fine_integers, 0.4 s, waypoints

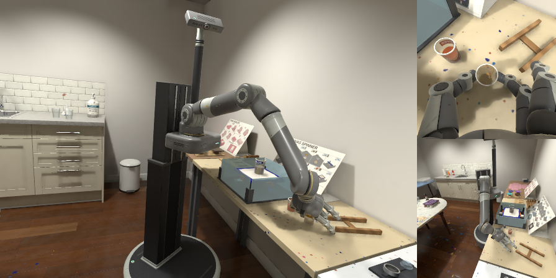R 710 -6 46, 8 70 -71, 100 -9 2, 35, tips 0 -31 175, 30 100 174, 0 28 178, -30 94 176. Base. Camera 797 -1028 516, -51 83 -20, 84 54 10
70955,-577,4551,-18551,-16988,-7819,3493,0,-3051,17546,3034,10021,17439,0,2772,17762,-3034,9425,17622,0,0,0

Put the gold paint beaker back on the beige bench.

70956,-569,4568,-18569,-16994,-7826,3816,0,-3249,17539,3034,9988,17456,0,3037,17802,-3034,9409,17628,24,2,-1
